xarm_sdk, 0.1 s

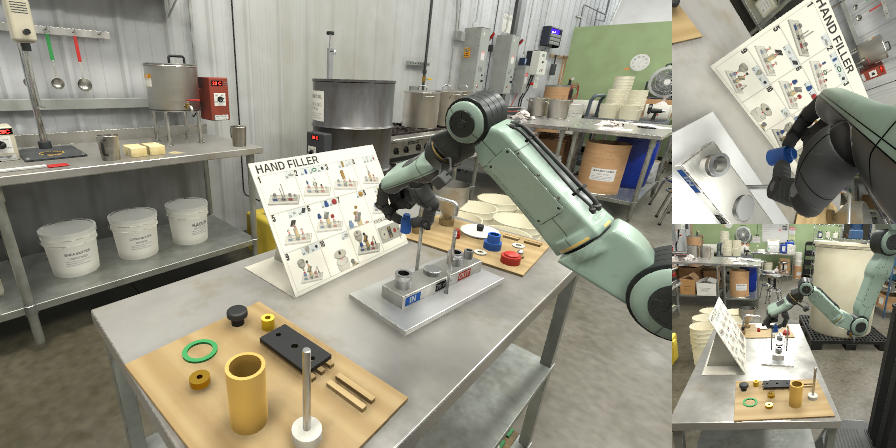R 577 41 167, 8 -33 -94, 98 21 1, 8, tips 22 37 129, 24 72 130, 8 54 76, -14 51 67. Base. Camera 121 613 437, 71 -60 -36, -64 -77 3
arm.set_servo_cartesian([576.6, 40.5, 167.4, 179.4, 19.9, 102.0])
arm.set_gripper_position(56)
arm.move_thumb(22.5, 36.6, 128.6)
arm.move_index(24.1, 72.3, 130.4)
arm.move_middle(8.0, 54.3, 75.8)
arm.move_ring(-13.5, 51.3, 66.9)
base.move(0.0, 0.0, 0.0)

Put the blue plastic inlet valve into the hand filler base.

arm.set_servo_cartesian([557.6, 57.1, 133.3, 179.4, 19.9, 100.0])
arm.set_gripper_position(0)
arm.move_thumb(22.5, 41.2, 127.0)
arm.move_index(25.1, 66.6, 128.0)
arm.move_middle(8.0, 53.4, 76.3)
arm.move_ring(-13.5, 51.4, 66.8)
